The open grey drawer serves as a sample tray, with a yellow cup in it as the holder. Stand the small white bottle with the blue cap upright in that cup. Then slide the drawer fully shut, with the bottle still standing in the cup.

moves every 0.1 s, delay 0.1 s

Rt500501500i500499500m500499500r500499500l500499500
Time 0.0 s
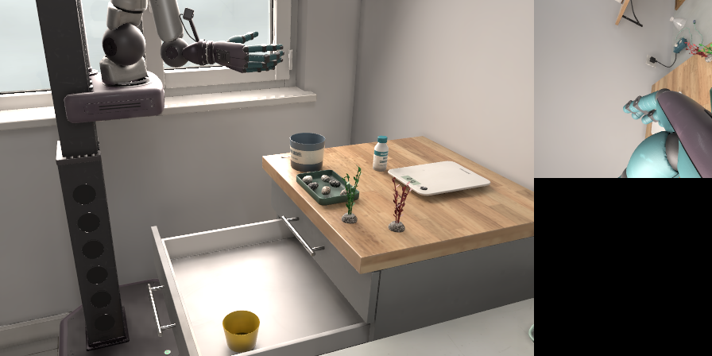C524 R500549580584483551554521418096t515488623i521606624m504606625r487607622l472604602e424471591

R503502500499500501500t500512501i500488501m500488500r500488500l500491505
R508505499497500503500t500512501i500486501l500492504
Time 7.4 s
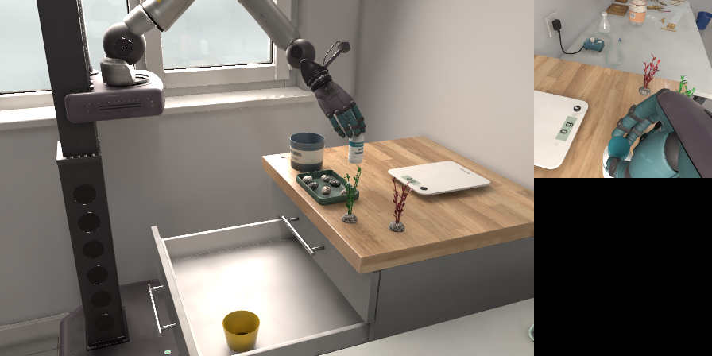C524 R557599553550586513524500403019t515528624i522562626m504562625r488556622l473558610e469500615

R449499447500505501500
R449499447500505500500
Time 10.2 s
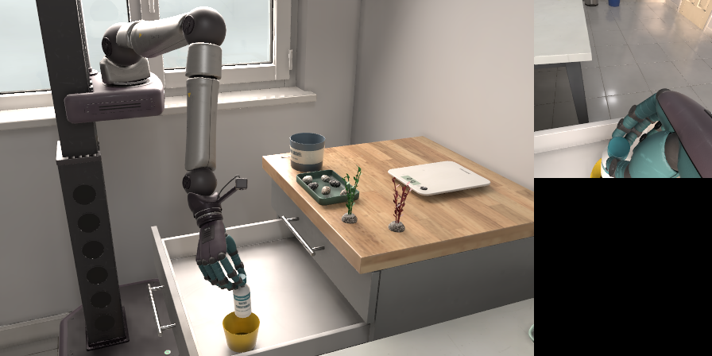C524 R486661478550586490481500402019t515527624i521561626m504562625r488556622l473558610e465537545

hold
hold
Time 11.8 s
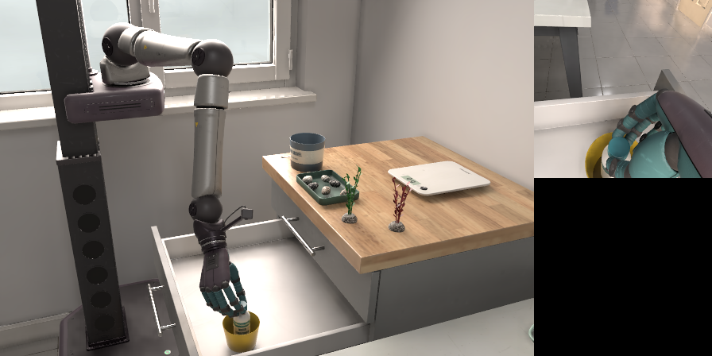C524 R487681479545589491481499402019t515527624i521561626m504562625r488556622l473558610e468556547

hold
hold
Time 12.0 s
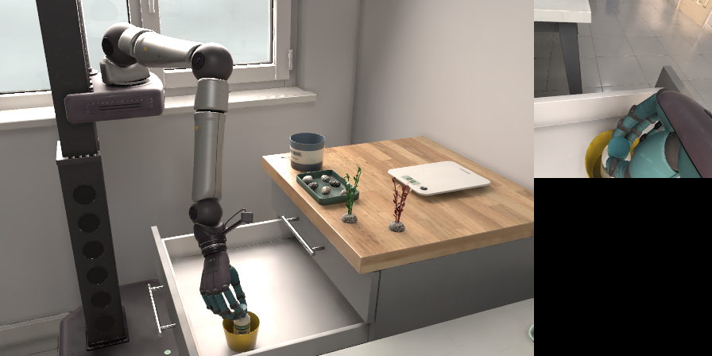C524 R487682479546589491481499402019t515528624i521561626m504562625r488556622l473558610e468558546

R499501501
hold
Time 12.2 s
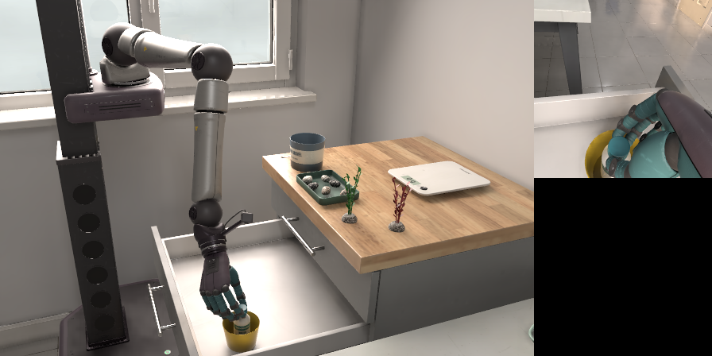C524 R487682479546588491481499402019t515528624i521561626m504562625r488556622l473558610e468558546

hold
Rt501507498i499495498m500498499
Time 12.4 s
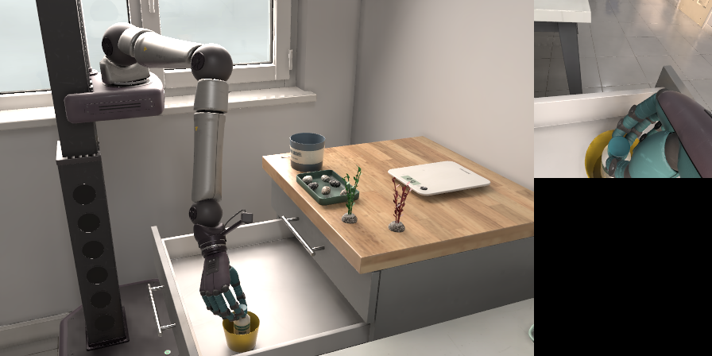C524 R487682479546588491481499402019t515528624i521561626m504562625r488556622l473558610e468558546

R499500501t500499500i500499500m500499500
R499499501t500498500i500502500m500502500r500502500l500502500
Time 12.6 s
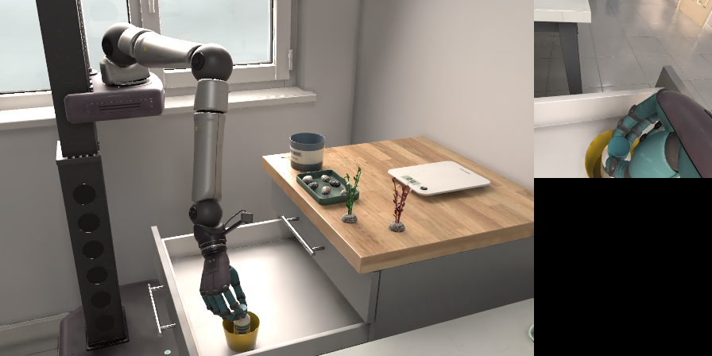C524 R487682479546588491481499402019t515527624i521561626m504562625r488556622l473558610e468558546

R499498501t500496500i500504500m500505500r500505500l500505500
R499493501t500491500i500513500m500509500r500516500l499515500
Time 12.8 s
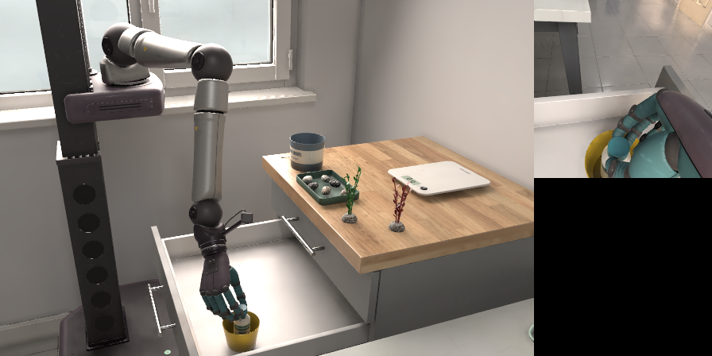C524 R487682479546589491481499402022t515526624i521563626m504562625r488556622l473558610e468558546

R497486501500499500500t500483500i500521499m500518500r500521500l500520501
R493473500499496500500t500489500i500516499l500515500
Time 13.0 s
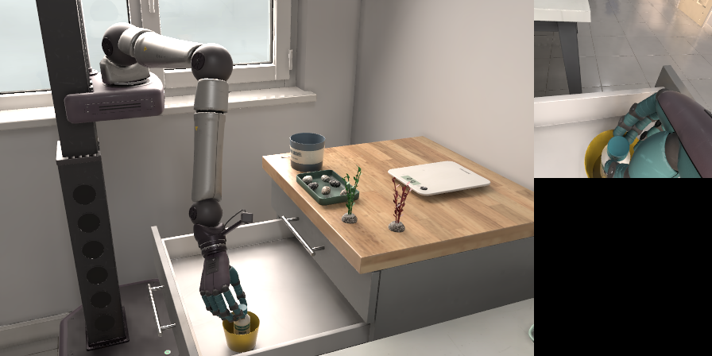C524 R486682479545589491481500402030t515522624i521567626m504567625r488562622l472565610e468557546

R487464498497492501500i500507499m500510500r500511500l501512499
R477462496493484501500r500506500e484469485
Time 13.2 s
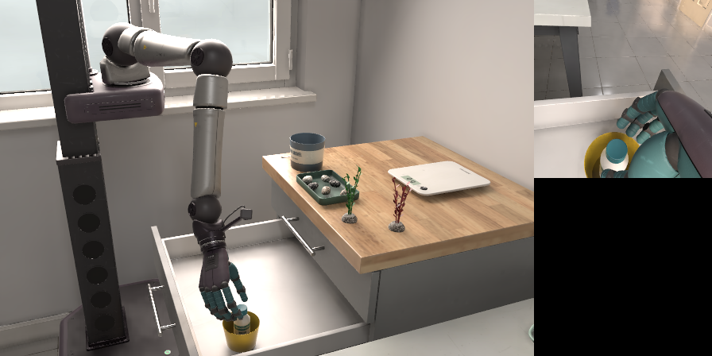C524 R486679479545589491482499402054t515512625i521581625m504579625r488577622l472578610e468554546

R467467498490477502500e478476480
R458478504488471502500e475489477
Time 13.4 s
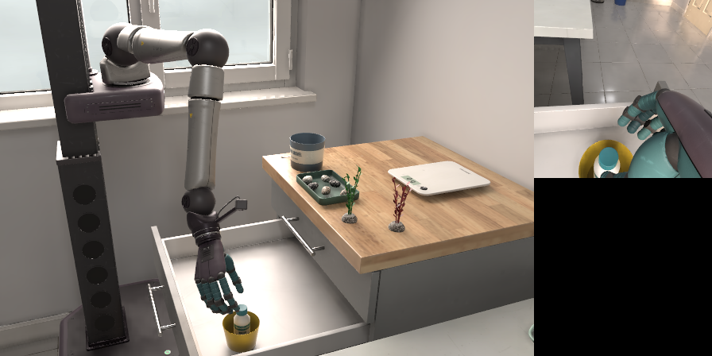C524 R483672479545589491489496401056t515511624i521582625m504582625r488581622l473583610e466548544

R453487512487468502500
R450494519487467502500
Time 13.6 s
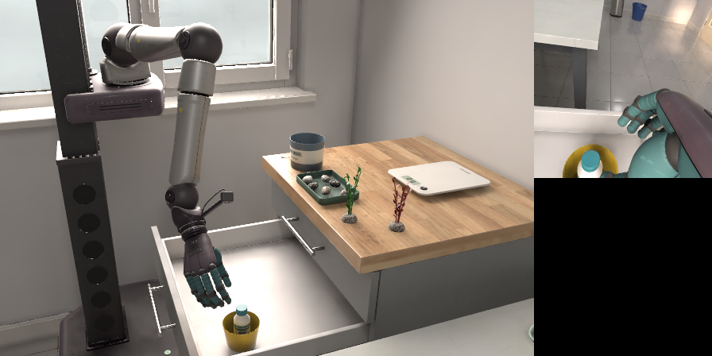C524 R477668478545589492504489401056t515511624i521582625m504582625r488582622l473584609e462545540

R449497523487467502500
R448499524487468502500
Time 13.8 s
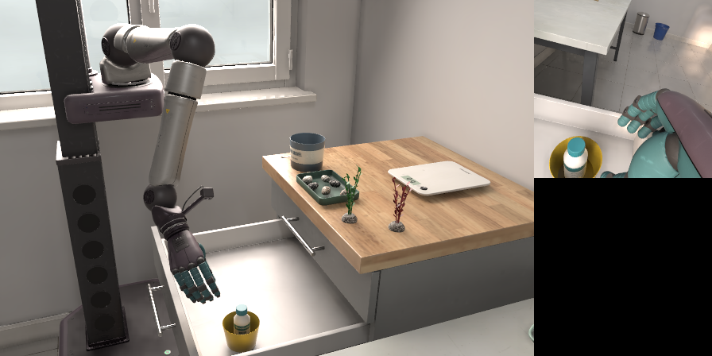C524 R469667481545589494523482404056t515511624i521582625m504582625r488582622l473584609e458547537

R448499524487468501500
R448500524486468501500
